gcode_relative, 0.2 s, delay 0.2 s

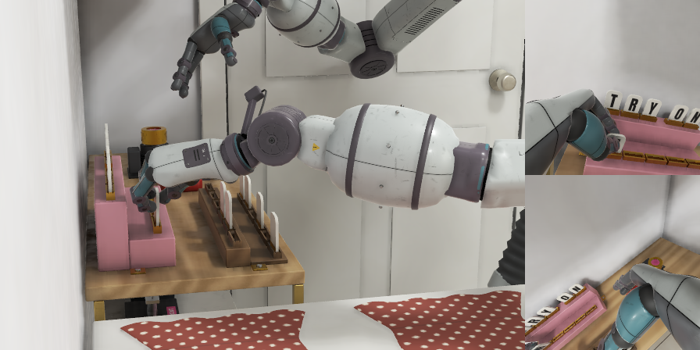R 676 -154 261, 20 73 -65, 70 -57 -43, 119, tips 21 -14 152, 30 130 154, 6 130 155. L 781 208 110, 31 -67 -67, -94 -31 -13, 2, tips 21 -47 153, 30 -67 154, 6 -70 155. Base. Camera 791 1537 482, -13 -96 -25, -99 14 -1

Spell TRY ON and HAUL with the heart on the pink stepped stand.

T2 G91 G1 X0.0 Y0.0 Z0.0 A0.0 B0.0 C0.0 S15.9
T2 M100 (thumb) -0.1 6.7 0.0
T2 M100 (index) 0.1 -8.6 0.1
T2 M100 (middle) 0.0 -7.6 -0.8
